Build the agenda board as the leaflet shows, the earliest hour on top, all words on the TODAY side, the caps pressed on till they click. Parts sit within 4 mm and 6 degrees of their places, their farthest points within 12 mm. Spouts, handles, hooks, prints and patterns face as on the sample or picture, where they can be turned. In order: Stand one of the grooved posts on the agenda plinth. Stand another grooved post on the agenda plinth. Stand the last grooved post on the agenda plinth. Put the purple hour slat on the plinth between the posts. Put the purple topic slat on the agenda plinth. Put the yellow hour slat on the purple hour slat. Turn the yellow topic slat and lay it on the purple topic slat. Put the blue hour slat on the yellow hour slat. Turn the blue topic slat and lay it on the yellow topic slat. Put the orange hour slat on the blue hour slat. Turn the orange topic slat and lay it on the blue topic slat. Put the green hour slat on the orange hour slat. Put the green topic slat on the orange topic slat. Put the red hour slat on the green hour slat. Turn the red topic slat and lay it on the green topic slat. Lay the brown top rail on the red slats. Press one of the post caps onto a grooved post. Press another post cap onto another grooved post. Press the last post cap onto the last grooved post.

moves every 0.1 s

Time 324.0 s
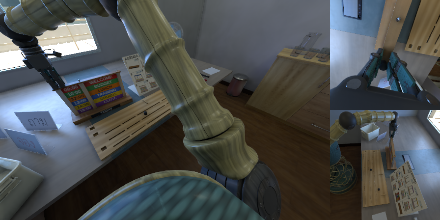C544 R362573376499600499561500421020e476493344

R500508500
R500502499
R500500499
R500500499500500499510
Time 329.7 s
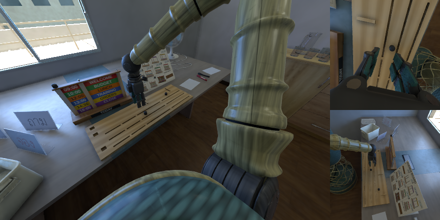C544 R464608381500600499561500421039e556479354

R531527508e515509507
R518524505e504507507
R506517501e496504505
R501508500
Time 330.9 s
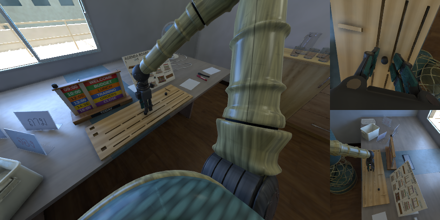C544 R471620381500600500561500421039e558482357

R501517497e492505506
R500515499e493506507
R500511500e494504505
R500505500e496502502
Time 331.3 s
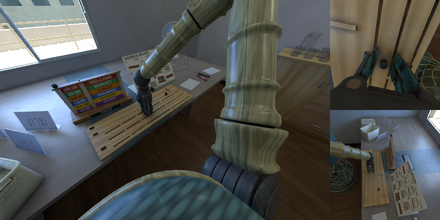C544 R471626380500600499562499421039e555484359

Re499501500
hold
hold
R500500500500500500460
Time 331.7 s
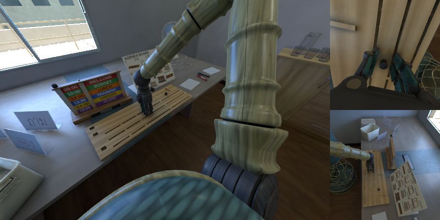C544 R471626381500600499562499421039e554484359

hold
hold
hold
R500499499
R500493499
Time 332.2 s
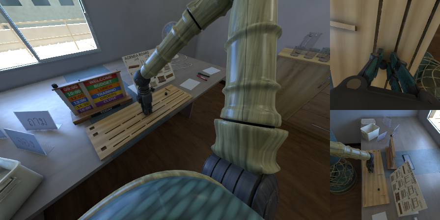C544 R471626381500600499562499421020e555484359

R499485500
R494472500e510493492
R489463500e510491490
R477462500e498491491
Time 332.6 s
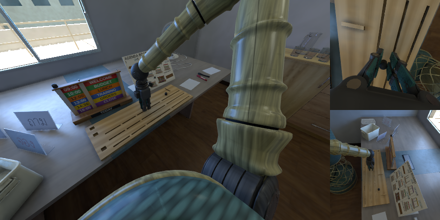C544 R469615381500600500562500421020e558481356

R466465500e485493494
R459468500e477494496
R457469500e474494496
R458469500e474495496
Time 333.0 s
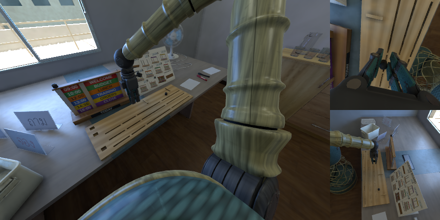C544 R453600381501600499562499422020e549477353

R457469500e474496496
R457470500e472497496
R457470501e471497496
R458470501e471498496
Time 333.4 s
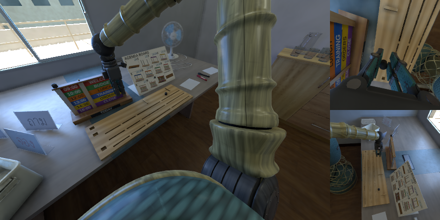C544 R434587381501600499562499421020e537475351

R458470500e470498495
R458470500e469499495
R457469501e469501495
R457470502e467503495
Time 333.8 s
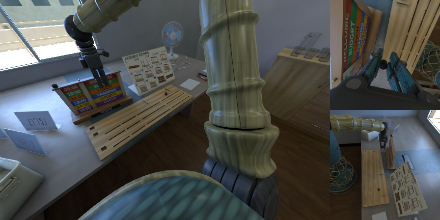C544 R415573382501600499562499421020e523475349

R457473504e466504496
R457476511e464509499
R459482520e462514502
R466493528e465519507
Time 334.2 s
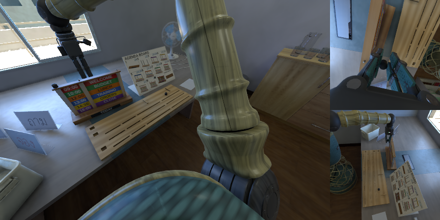C544 R396562387501600499562499421020e507479348

R473502530e471520510
R484509521e481516508
R494512511e492509505
R499508503e498503502
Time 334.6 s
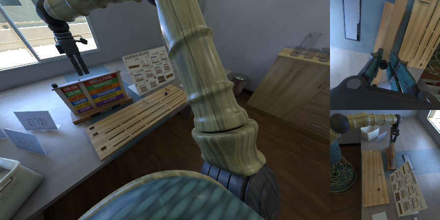C544 R388565396501600499562499421020e498486352

Re500500501
hold
hold
R495500496
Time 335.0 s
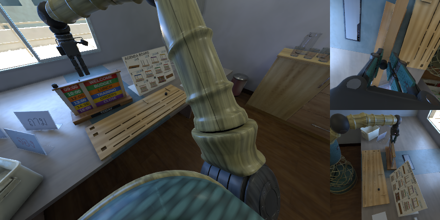C544 R388566396500600499562499421020e498486352

R490501492
R489503491
R491505493
R495506496
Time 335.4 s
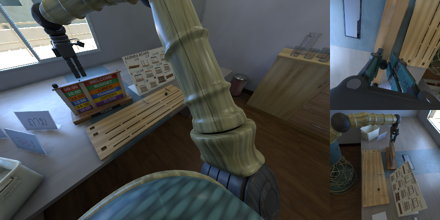C544 R384567392501600499562499421020e494487350

R498507498
R500507499
R500507500
hold
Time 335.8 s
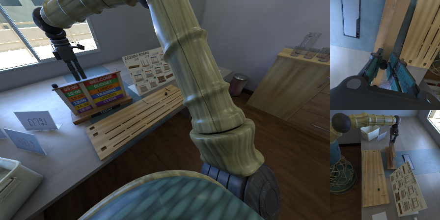C544 R384570392500600499562499421020e494487350

hold
hold
R500504500e501503503
R500508500e500504504
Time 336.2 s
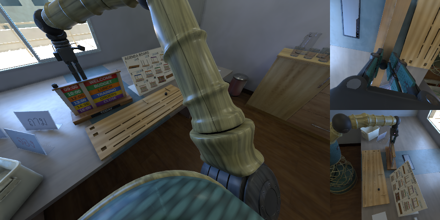C544 R384571392500600500562499421020e494488351

R500510500e499503503
R500512500e498503502
R499516500e497504502
R499519501e496505503
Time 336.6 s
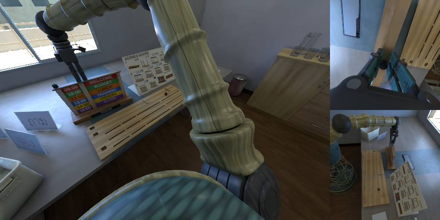C544 R383572392499600499562500421021e494488352

R500520501e496505502
R500518501e495505501
Re496504501
hold
R500515501
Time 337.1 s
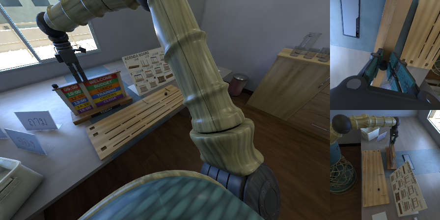C544 R383573392499600499562500421020e494489353

R500508501
R500502500
R500501500
R500500500501500499510
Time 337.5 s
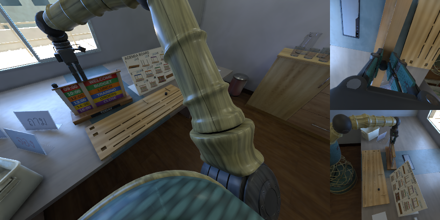C544 R384573392500600499562500421020e494488351

hold
hold
R500500499
R500499499
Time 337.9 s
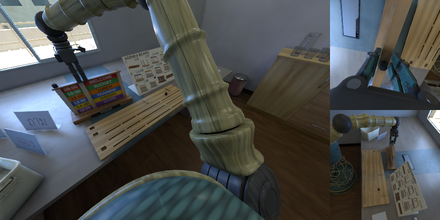C544 R384573392500600500562500421030e493488351

R500494499
R500488500
R500484500
R500485500e502498500
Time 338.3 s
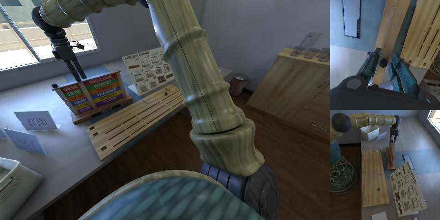C544 R384568392500600500562500421030e494487350

R500491499
hold
hold
R500500500500500500481
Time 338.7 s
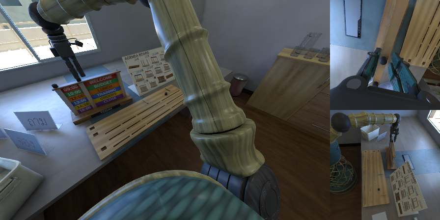C544 R384566392500600500562500421030e494487350

hold
hold
hold
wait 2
R500504500
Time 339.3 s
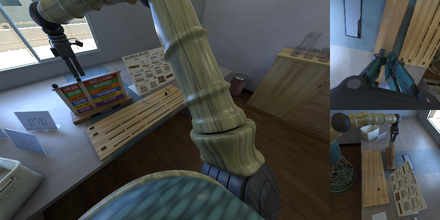C544 R384566392500600500562500421011e494487350

R500508500
R500511500
R500511499
R500514499
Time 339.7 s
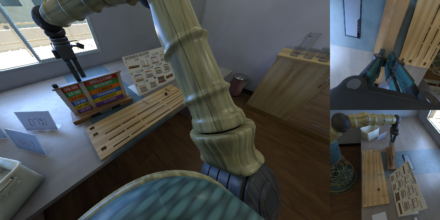C544 R384568392500600500562500421011e494487351

R500517501
R500518501
hold
hold
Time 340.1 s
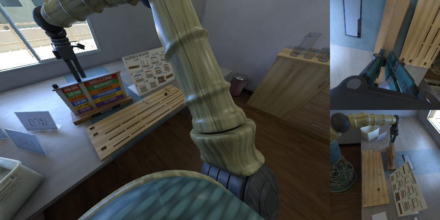C544 R383569392498600500562501421012e494487351

R499508501
R499499501e496502499
R499491500e498500498
R501485498e500496496
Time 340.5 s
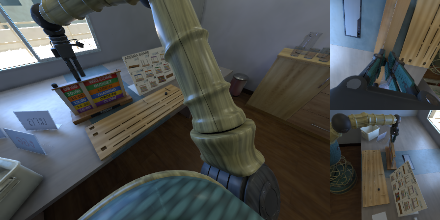C544 R384568392500600499562500421011e495487350

R506484492e506490494
R512490484e514486493
R522497474e523481492
R530503468e531478491
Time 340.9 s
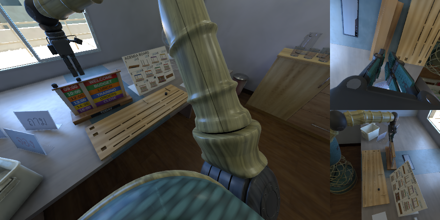C544 R389563385500600500562500421011e501481347

R539509475e536481495
R544514489499500499528e539487501
R545517506e538495508
R544518518499500500500e536501512
